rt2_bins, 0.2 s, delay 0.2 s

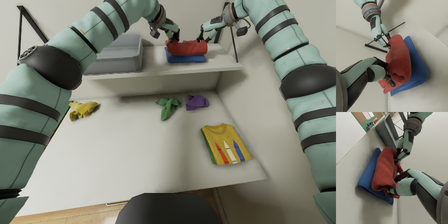R 694 -155 1171, 36 3 -93, 30 94 15, 0, tips 16 43 103, 17 56 105, 4 31 99. L 685 -11 1171, 36 4 -93, -46 88 -15, 0, tips 11 -69 89, 19 -46 102, 4 -30 98. Base. Head 0 41. Camera 150 0 1354, 65 0 -76, 0 -100 0

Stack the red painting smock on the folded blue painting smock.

0 127 128 127 128 129 128 255 128 128 128 128 128 128 128 128 128 127 128 127 128 129 128 254 128 128 128 128 128 128 128 128 128 128 128 128 128 128
